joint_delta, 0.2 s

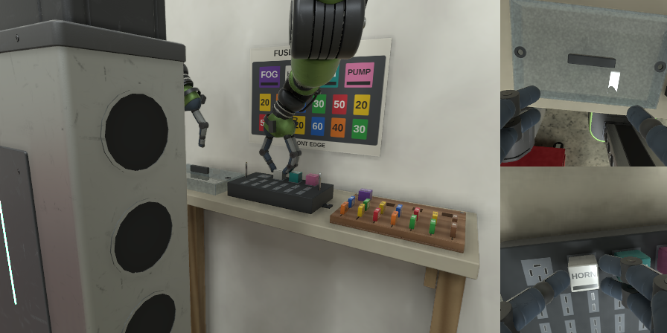R joints -28 15 69 34 -67 110, 497 59 920, 1 -6 -100, -2 -100 6, 26, tips 0 -21 144, 12 22 147, -12 23 146. L joints 27 -4 103 38 -112 72, 405 313 986, 4 1 -100, -1 -100 -1, 80, tips 0 50 145, 12 -48 147, -12 -48 147. Torso joints 834. Base. Camera -296 -344 1118, 83 52 -22, 54 -84 1

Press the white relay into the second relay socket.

R524477570496448507498t500501500i500500500m500499500 L500500500500500500501t500500501i500500500m500500500 B500500500
